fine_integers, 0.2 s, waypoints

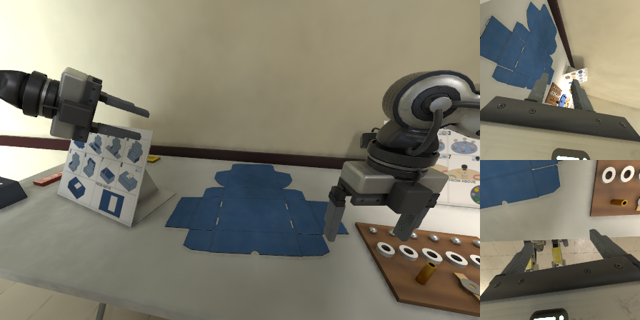R 343 -212 179, 0 0 -100, 0 -100 0, 110. L 503 215 323, 55 -70 -45, 9 -49 87, 45. Base. Camera 132 -1 409, 91 -1 -42, -1 -100 0
34314,-21247,17905,31415,-4,6,11000,50252,21507,32301,20370,4438,5541,4462,0,0,0

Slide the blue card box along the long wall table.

36584,-21776,17006,31542,133,352,7000,51094,20996,30108,21540,4180,5327,4462,3,-1,3
